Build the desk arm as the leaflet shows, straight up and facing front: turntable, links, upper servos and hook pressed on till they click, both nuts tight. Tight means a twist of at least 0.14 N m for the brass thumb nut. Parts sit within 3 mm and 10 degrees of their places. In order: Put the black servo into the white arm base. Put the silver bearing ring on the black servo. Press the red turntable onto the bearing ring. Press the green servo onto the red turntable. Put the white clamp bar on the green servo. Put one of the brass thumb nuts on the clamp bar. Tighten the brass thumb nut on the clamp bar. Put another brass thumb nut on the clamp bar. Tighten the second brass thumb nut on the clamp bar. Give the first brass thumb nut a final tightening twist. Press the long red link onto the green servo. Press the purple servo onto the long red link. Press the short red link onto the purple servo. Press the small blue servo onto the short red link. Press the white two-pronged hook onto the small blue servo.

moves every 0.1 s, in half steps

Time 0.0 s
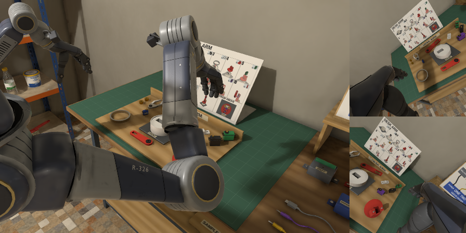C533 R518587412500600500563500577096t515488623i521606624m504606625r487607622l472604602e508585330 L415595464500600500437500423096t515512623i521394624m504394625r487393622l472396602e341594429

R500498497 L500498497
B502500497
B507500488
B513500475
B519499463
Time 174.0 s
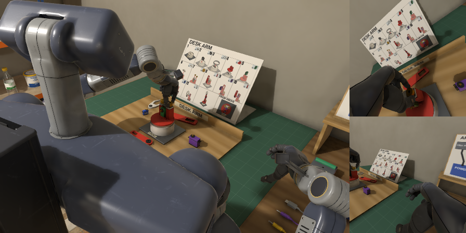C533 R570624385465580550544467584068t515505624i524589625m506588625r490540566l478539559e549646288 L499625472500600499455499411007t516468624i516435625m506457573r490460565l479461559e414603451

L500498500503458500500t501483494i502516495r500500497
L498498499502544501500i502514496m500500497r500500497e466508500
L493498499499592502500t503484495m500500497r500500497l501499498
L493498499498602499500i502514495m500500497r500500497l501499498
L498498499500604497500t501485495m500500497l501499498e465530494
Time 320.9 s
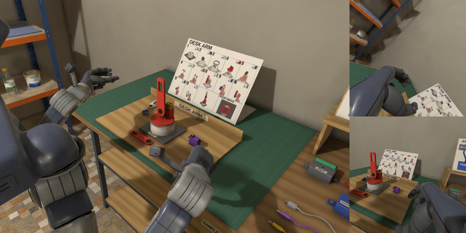C533 R509626387476579556562468572048t515504624i515590625m506544574r490540566l479539559e467648298 L441602482582506557557500418046t515484624i524423625m506423625r490460566l479460559e374664443

B493548480
B494540483
B495531486
B496522490
B498512494
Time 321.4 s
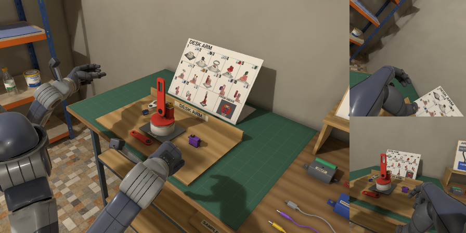C533 R491625390480579557566468568048t515504624i515590625m506544574r490540566l479539559e444648304 L429602489585506552552499414046t515484624i524423625m506423625r490460566l479460559e361664454

hold
hold
hold
hold
hold
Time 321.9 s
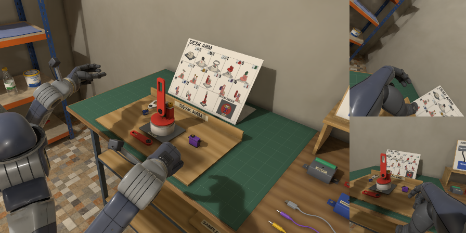C533 R491625390479579557566468568048t515504624i515590625m506544574r490540566l479539559e443648304 L430602489586506551552499414046t515484624i524423625m506423625r490460566l479460559e360664454

hold
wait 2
Rt500499500i501502500m500500502
Rt500495501i503507501m499503518
Rt500489500i506510500m499516538
Rt500487499i506510499m500548545
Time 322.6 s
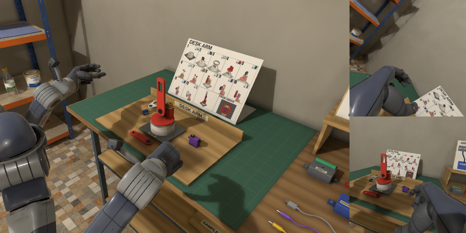C533 R491625390480579557566468568059t515498625i518597626m505546595r490540566l479539559e443648304 L429602489586506551552499414046t515484624i524423625m506423625r490460566l479460559e360664454

Rt500490498i505509498m501558530
Ri503506499m501538511
Rm501521500
Rm500508500
Rm500505500
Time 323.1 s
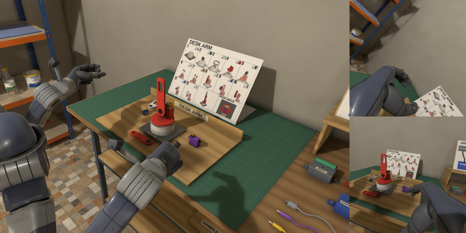C533 R491625390480579557566468568096t515488623i524606624m506605625r490540566l479539559e443648304 L429602489586506551552499414046t515484624i524423625m506423625r490460566l479460559e360664454

hold
Rt500502501i500499500m500499500
R507496511496500499500t500515502i500491501m500491500e525492505 L489498507502504507500
R517492530490500497500t500517501i500486501m500488500e555484515 L472498521504508517500
R529486556484502494500i500486500m500488500e589472531 L451498540508516531500
R541478579477502493500t500510500i500488500m500488500e617446541 L433498554512524542500
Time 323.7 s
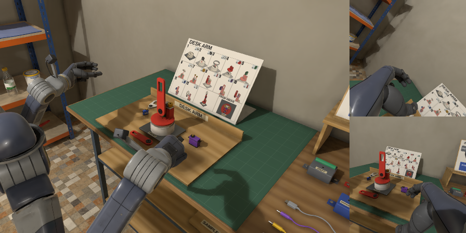C533 R495624396481584552566472570074t515504624i523592625m506595625r490540566l479539559e454644307 L424602494587516546545509411046t515484624i524423625m506423625r490460566l479460559e355665455

R544478590475502492500t500514500i500488500m500488500e622420545 L421500553515528544500
R544482590477502491500t500515500i500487500m500488500 L418508544513530543500
R544488587477502491500t500512500i500488500m500488500 L419516528512534542500
R546500588475504489500t500508500i500489500m500488500 L419524515513536540500
R546512588475504489500t500502500i500495500m500493500e563430580 L418534507515540539500
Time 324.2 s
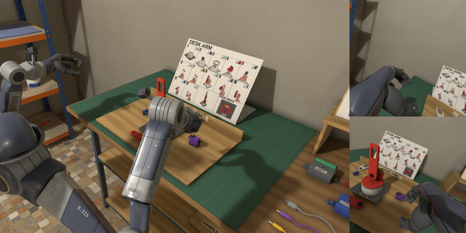C533 R508621421489595530565484574037t515522625i523573625m506575625r490540566l479539559e482623324 L402607505585547524509532406046t515484624i524423625m506422625r490460566l479460559e337666457

R546526588474502491500t500502500i500497500m500495500e551438588 L418542498513542537500
R547536587474502491500t501504499i500497499m500497499r500500499e541450597 L418544491511546536500
R547544587473504488500t500501500i500499500m500498500e530458601 L420544490510548535500
R543548579475504489500t501506499i500497500m500497499e518468596 L424542491508546531500
R532550558482502493500t500499500i500501500m500499500e508486577 L434536491505542525500
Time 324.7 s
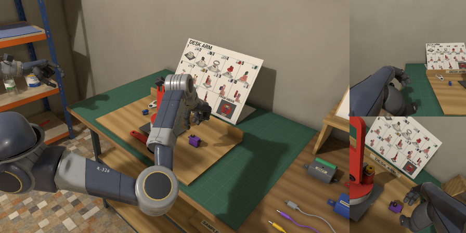C533 R521630445497600505566498575029t515525624i523569625m506569625r490540566l479539559e492609350 L378620503570572498459537417046t515484624i524423625m506422625r490460566l479460559e323665454

R521550537490502494500e501500548 L450528491504536520500
R511542515i500501500e498514521 L464520493501526514500
R504530498e498516506 L478512495499516510500
R500516494 L491504495
hold
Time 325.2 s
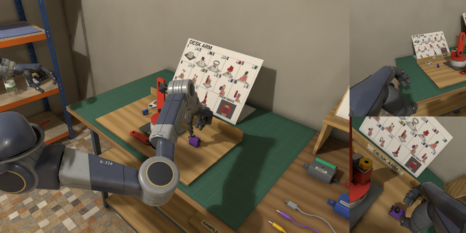C533 R524640450500600500567500575030t515524624i523569625m506569625r490540566l479539559e492611355 L369625501559579485439532428046t515484624i524423625m506422625r490460566l479460559e319662457

R500500497
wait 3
R501500496 L503500497
R502502494 L504500495
hold
hold
